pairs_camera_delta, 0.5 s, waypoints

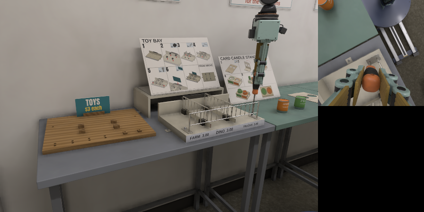R 440 -125 1028, -1 95 31, -18 31 -93, 31. Base. Camera 411, 0 -95 -31

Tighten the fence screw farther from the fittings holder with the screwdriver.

position x=+2 y=-5 z=+2 rotation rx=+0.0 ry=-36.5 rz=-11.9 grip=-9 | base forward=+0 left=+0 turn_left=+0.0
